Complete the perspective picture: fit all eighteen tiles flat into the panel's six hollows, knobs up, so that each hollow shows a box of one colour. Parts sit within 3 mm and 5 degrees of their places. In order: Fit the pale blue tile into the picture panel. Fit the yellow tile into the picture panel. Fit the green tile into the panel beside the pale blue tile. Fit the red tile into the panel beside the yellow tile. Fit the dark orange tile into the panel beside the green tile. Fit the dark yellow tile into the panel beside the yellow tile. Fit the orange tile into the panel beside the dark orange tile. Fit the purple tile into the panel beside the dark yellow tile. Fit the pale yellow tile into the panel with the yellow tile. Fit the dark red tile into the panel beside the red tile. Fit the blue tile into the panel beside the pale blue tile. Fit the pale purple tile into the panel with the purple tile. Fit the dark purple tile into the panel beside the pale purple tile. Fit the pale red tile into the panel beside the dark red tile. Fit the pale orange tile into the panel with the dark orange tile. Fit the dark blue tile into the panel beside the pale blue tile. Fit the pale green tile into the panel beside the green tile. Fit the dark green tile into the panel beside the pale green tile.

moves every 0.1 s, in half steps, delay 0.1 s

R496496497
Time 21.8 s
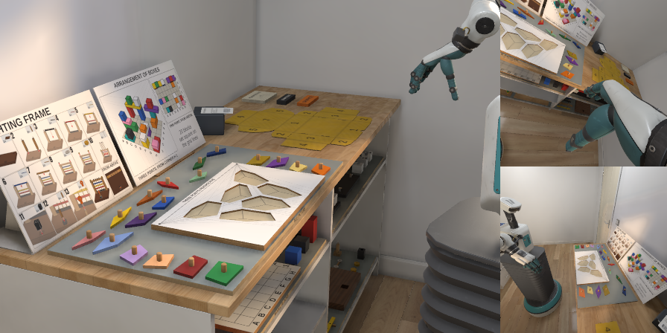C520 R622601672500600500424500565096t515488623i521606624m504606625r487607622l472604602e717572654

Rm500498500
Ri498500500m500481499r500489501l500498501
Ri496500500m500456485r500458494l502476507
Ri495500500m502446462r502437467l506446496
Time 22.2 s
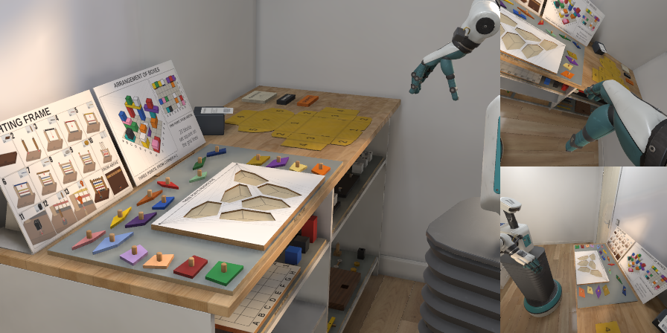C520 R622601672500600500424500565096t515488623i520606624m504593625r487599622l472602604e717574655

Rm502460457r503451448l507440468
Ri498500500m502484470l505463455
Rl501490466
Rm500499494l500500486
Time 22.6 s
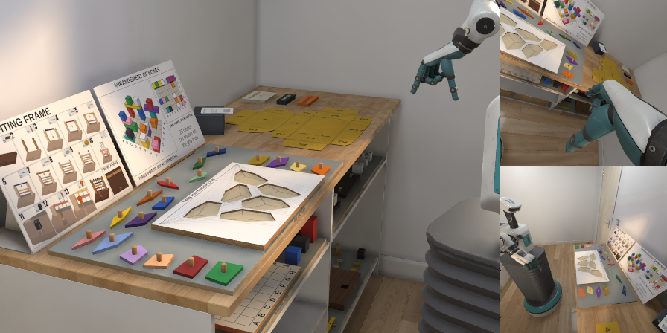C520 R622601672500600500424500565071t515488623i516605624m506544580r490540572l479538570e717574654

Rm500499496r500500495l500501494
R495490498m500500497
R494480497e503476494
R495466496e505460493
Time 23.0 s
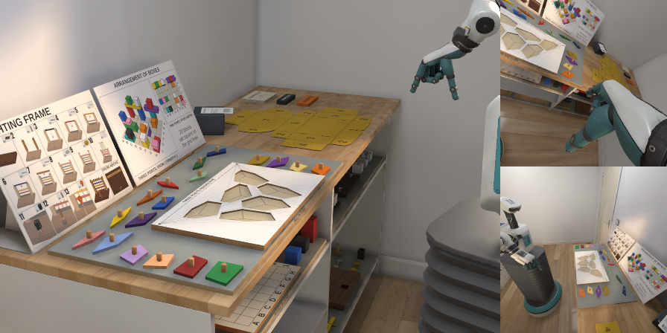C520 R622600672500600500424500565072t515488623i515606624m506544575r490540567l479539560e717572654

R495452496e507444492
R496446497e506426485
R495438498e505416481
R495444498e503432489
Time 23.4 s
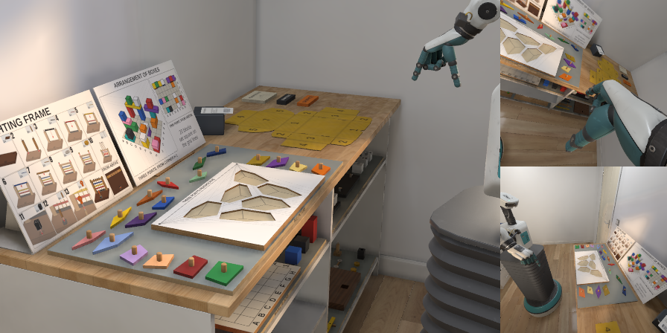C520 R622590672500600500424500565072t515488623i515606624m506544575r490540566l479539560e718558650

R495448498e502446495
R495454498e502454499
R496456500e502458499
R496460500e501464502
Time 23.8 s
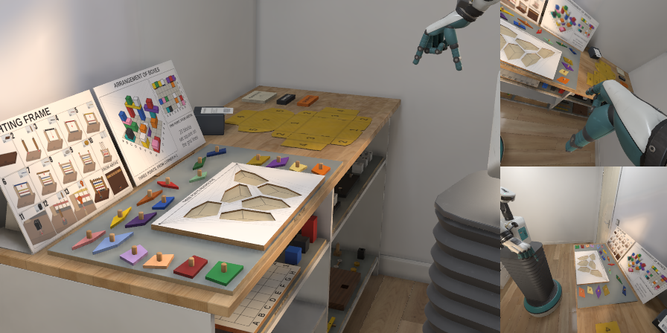C520 R622580672500600500424500565072t515488623i515606624m506544575r490540566l479539560e719542647

R495460498e502466503
R495454498e501458502
R495454498e501458502
R495454498e501460502
